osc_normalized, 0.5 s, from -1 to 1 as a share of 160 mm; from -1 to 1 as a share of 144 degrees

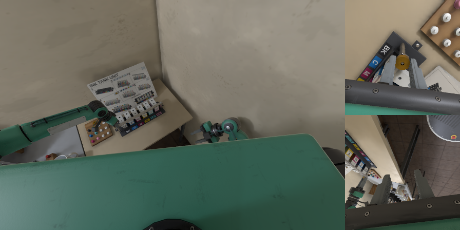R 316 -159 185, 4 67 -74, -82 -40 -41, 44. L 476 344 115, 0 0 -100, 54 84 0, 25. Base. Head -6 61. Camera 119 -6 827, 49 -5 -87, -11 -99 0

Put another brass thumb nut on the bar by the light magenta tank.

[0.000, 0.000, 0.000, 0.000, 0.000, 0.000, 0.20, -0.001, 0.002, -0.004, 0.000, 0.000, 0.002, 0.31, 0.000, 0.000, 0.000, 0.000, 0.000]
